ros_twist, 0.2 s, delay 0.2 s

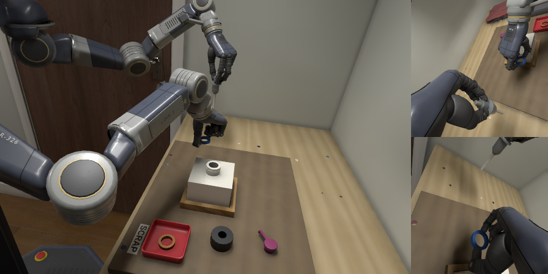R 575 72 119, 0 0 -100, 61 79 0, 18, tips 17 25 106, 17 71 107, 6 45 63, -10 41 56, -22 42 51. L 618 255 260, 0 0 -100, -57 82 0, 9, tips 15 -33 124, 24 -57 126, 7 -57 125, -10 -43 56, -22 -42 51. Base. Camera 500 -583 514, 10 86 -49, 99 -7 8

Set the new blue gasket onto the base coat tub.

right_twist: {linear: {x: 0.020, y: -0.136, z: 0.033}, angular: {x: 0.01, y: 0.00, z: 0.65}}
right_gripper: {position: 0.003}
right_thumb: {thumb_x: 0.000, thumb_y: 0.000, thumb_z: 0.000}
right_index: {index_x: 0.000, index_y: 0.000, index_z: 0.000}
right_middle: {middle_x: 0.000, middle_y: 0.000, middle_z: 0.000}
right_ring: {ring_x: 0.000, ring_y: 0.000, ring_z: 0.000}
right_little: {little_x: 0.000, little_y: 0.000, little_z: 0.000}
left_twist: {linear: {x: 0.000, y: 0.000, z: 0.000}, angular: {x: 0.00, y: 0.00, z: 0.00}}
left_gripper: {position: 0.000}
left_thumb: {thumb_x: 0.000, thumb_y: 0.000, thumb_z: 0.000}
left_index: {index_x: 0.000, index_y: 0.000, index_z: 0.000}
left_middle: {middle_x: 0.000, middle_y: 0.000, middle_z: 0.000}
left_ring: {ring_x: 0.000, ring_y: 0.000, ring_z: 0.000}
left_little: {little_x: 0.000, little_y: 0.000, little_z: 0.000}
cmd_vel: {linear: {x: 0.000, y: 0.000}, angular: {z: 0.00}}
